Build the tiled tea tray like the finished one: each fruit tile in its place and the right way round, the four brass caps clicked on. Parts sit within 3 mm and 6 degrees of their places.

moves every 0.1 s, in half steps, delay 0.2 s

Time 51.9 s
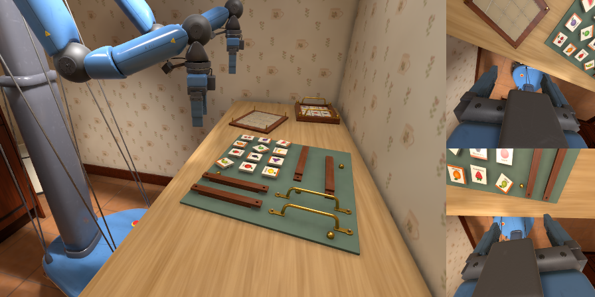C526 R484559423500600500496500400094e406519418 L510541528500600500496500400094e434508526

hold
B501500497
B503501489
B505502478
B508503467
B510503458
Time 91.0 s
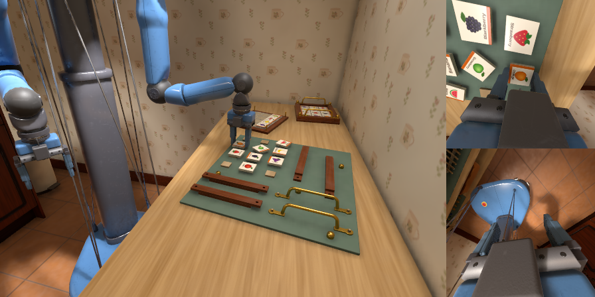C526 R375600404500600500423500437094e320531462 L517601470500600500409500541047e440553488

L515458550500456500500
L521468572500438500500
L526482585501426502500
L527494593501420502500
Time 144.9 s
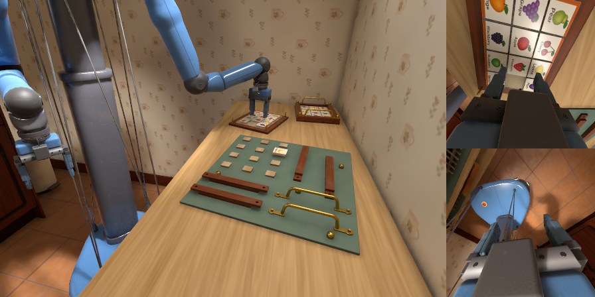C526 R375600404500600500423500437094e320531462 L543594537500600500584500445060e473548501

L512500386500494500500
L513500385500492500500
L513500383498492501500
L513500383498492501500
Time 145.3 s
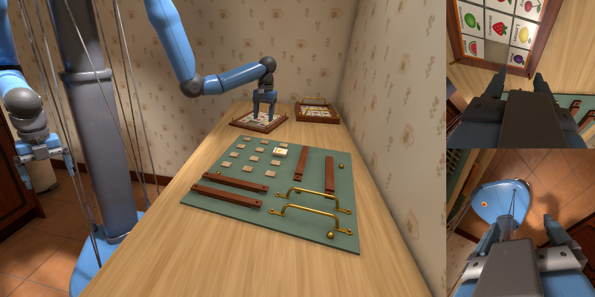C526 R375600404500600500423500437094e320531462 L546592514500600501586500449060e470549494

L514500382497492499500
L514500382499494498500
L514500382500494500500
L513500385498492501500
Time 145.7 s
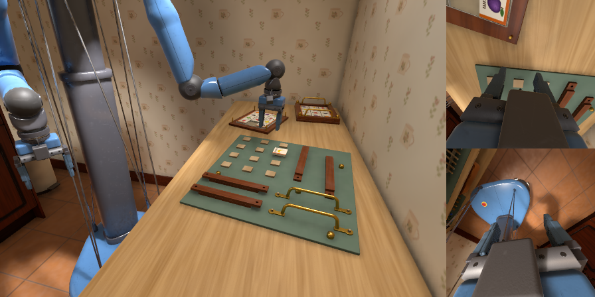C526 R375600404500600500423500437094e320531462 L548592489500600500589500455060e470549487

L514498396497492499500
L512498410
L507500437498498501500
L504500462498498501500
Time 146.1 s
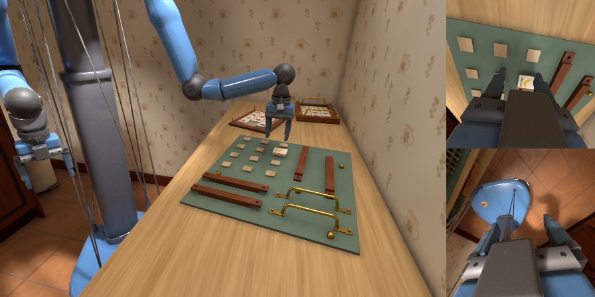C526 R375600404500600500423500437094e320531462 L551592464500600501591500459060e474548480

L501498484
L500498496
hold
hold
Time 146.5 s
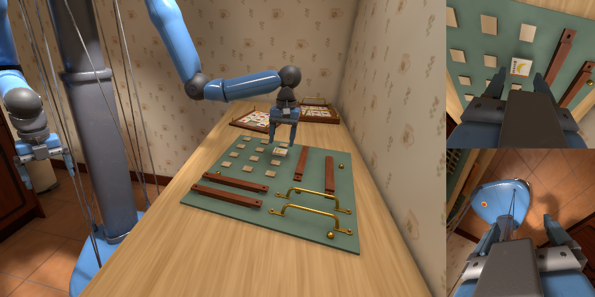C526 R375600404500600500423500437094e320531462 L552592454500600500592500461060e477547477

L501512502
L501526502
L498532501
L500530500
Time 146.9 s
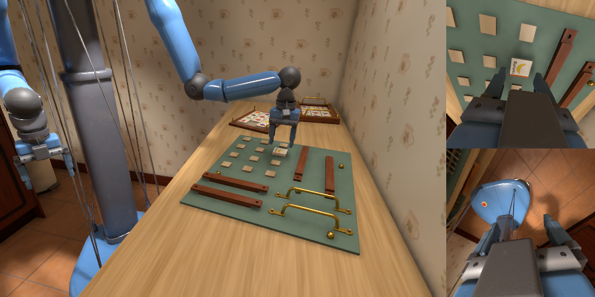C526 R375600404500600500423500437094e320531462 L553593454500600500592500461060e477547477

L500524500
L500514500
hold
hold
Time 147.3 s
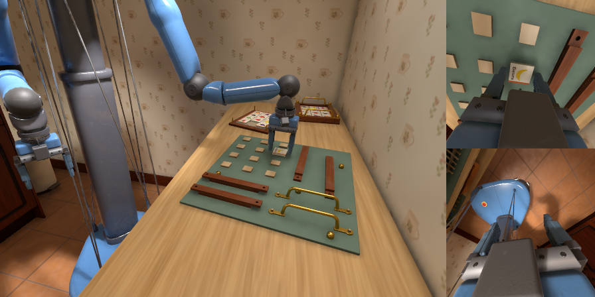C526 R375600404500600500423500437094e320531462 L552600454500600500592500461060e476547477

L500500500500498500484
hold
hold
hold
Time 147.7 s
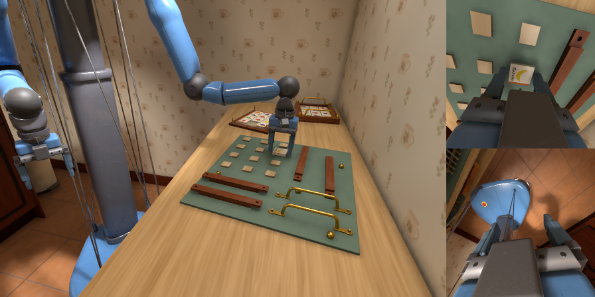C526 R375600404500600500423500437094e320531462 L552601454500600500592500461060e476547477

hold
hold
hold
hold
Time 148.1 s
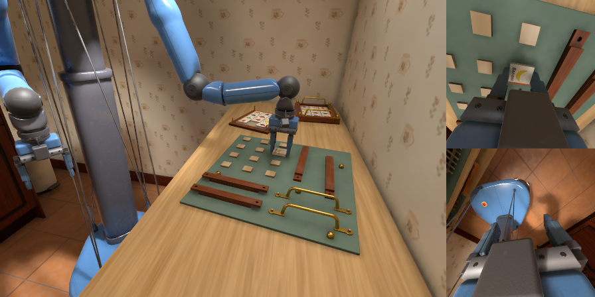C526 R375600404500600500423500437094e320531462 L552601454500600500592500461047e476547477

L500488504
L499476512500502500500
L492464530
L486460553500504500500
L482468578500506500500
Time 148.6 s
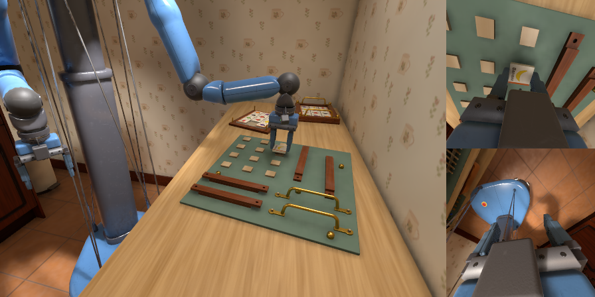C526 R375600404500600500423500437094e320531462 L552597456500600500592500461047e476547478

L477480595500508500500
L475492605500508500500
L477498609503508501500
L477500609503508501500
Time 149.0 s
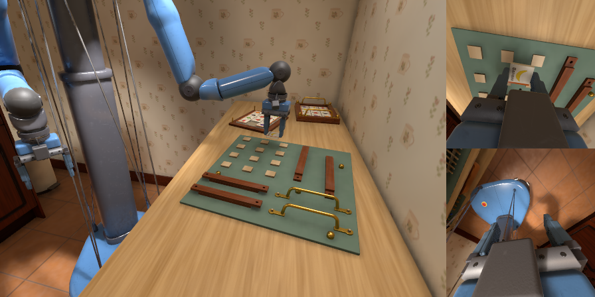C526 R375600404500600500423500437094e320531462 L549591471500600499590499457047e471549483

L476500607500508500500
L476500607500508500500
L477500609503508501500
L477506609503508501500
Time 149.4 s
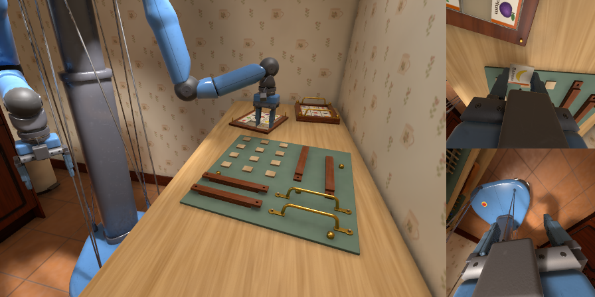C526 R375600404500600500423500437094e320531462 L543591498500600499587499451047e466551489

L477512604500506500500
L480520592500506500500
L483526575503506501500
L489524550503504501500
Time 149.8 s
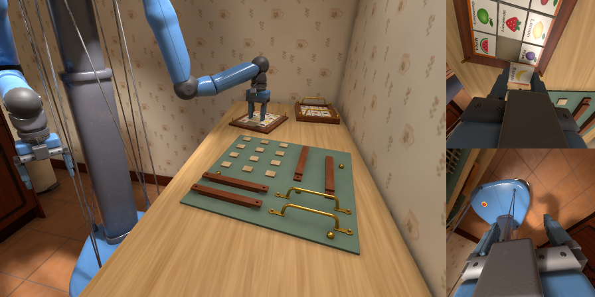C526 R375600404500600500423500437094e320531462 L538593521500600499584499446047e464551494

L495516527
L501506511
hold
hold
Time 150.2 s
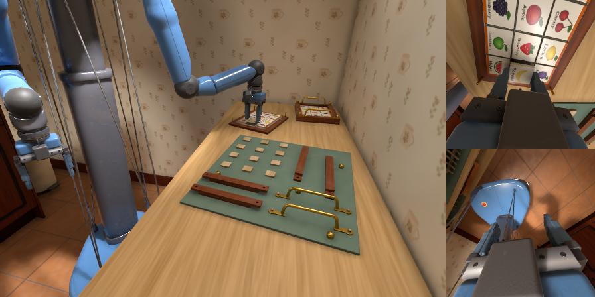C526 R375600404500600500423500437094e320531462 L535597530500600500583500444047e464551496

hold
L500508500
L499516498
L499514498
L500508500500500500506
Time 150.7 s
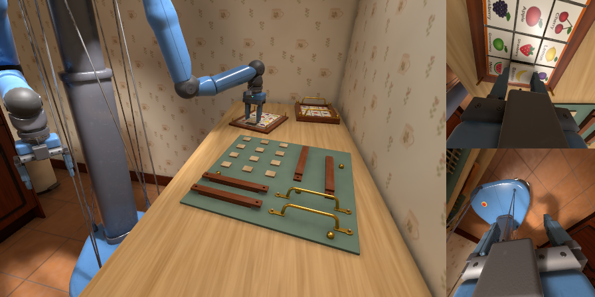C526 R375600404500600500423500437094e320531462 L536598531500600500583500444047e464550496

hold
hold
L500500500
hold
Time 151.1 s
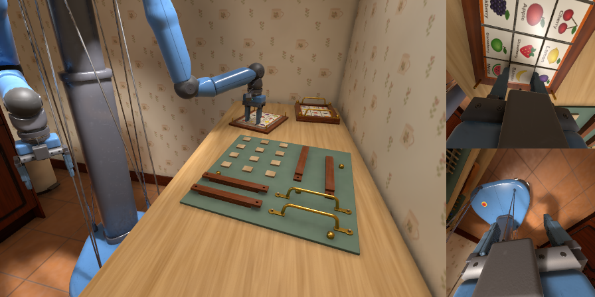C526 R375600404500600500423500437094e320531462 L535600530500600500583500444048e464551496

hold
hold
L502488495
L505474487
L513458463500498500500
